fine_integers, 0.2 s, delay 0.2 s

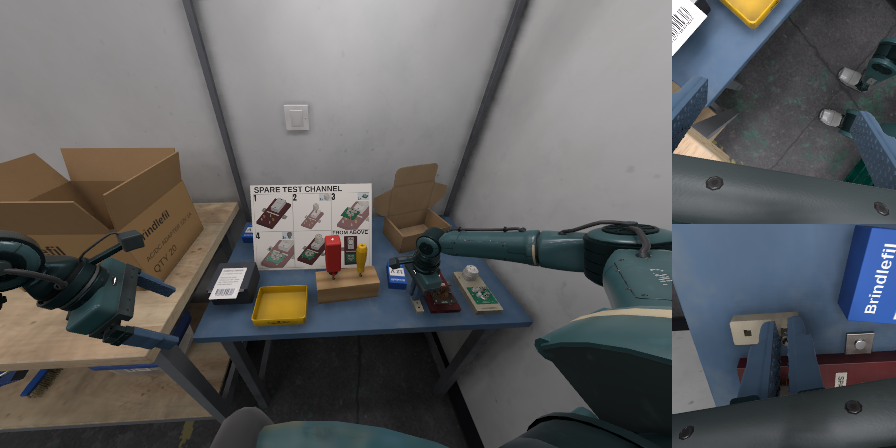R 433 -399 835, -1 0 -100, 99 -13 -1, 8. L 432 182 1042, 9 -44 -89, -98 -22 0, 110. Camera 112 -29 1413, 76 -27 -59, -33 -94 0
43268,-39857,83524,-23536,-20696,72,785,43194,18223,104227,21891,-17473,5158,11000

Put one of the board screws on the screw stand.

43231,-39800,82512,-23530,-20699,77,0,43192,18231,104224,21892,-17473,5158,11000
